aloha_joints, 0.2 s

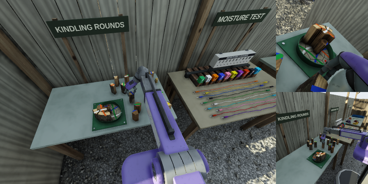R joints 2 84 138 36 -92 -102, 632 89 135, -1 0 -100, -16 99 0, 36, tips 14 20 122, 25 72 123, 6 70 123, -8 28 66, -17 30 57. Torso joints 699. Base. Head -12 50. Camera 32 155 874, 63 -14 -77, -21 -98 0
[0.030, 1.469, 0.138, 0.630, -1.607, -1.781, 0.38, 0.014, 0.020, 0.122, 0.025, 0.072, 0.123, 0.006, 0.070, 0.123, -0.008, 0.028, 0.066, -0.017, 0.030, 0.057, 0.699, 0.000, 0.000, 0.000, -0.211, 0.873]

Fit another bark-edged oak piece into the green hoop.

[0.038, 1.551, 0.115, 0.642, -1.581, -1.640, 0.23, 0.020, 0.057, 0.107, 0.022, 0.050, 0.118, 0.005, 0.051, 0.115, -0.008, 0.028, 0.064, -0.016, 0.030, 0.058, 0.699, 0.000, 0.000, 0.000, -0.211, 0.873]
